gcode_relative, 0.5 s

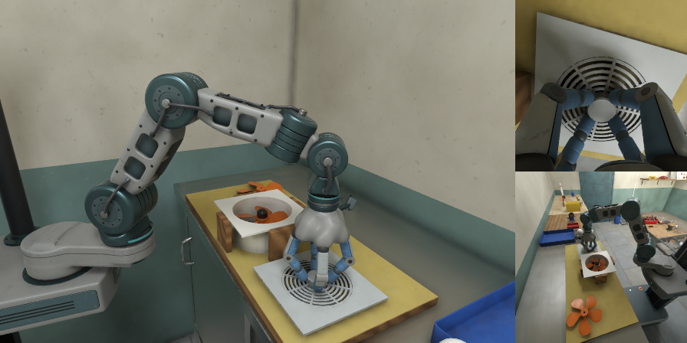R 578 -275 50, 0 0 -100, -41 -91 0, 36, tips 0 -27 156, 28 0 157, 0 28 157, -27 0 157. Base. Camera 275 -739 473, 32 88 -34, 94 -34 1

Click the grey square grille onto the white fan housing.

G91 G1 X0.9 Y-5.3 Z59.7 A0.0 B0.0 C0.0 S20.6
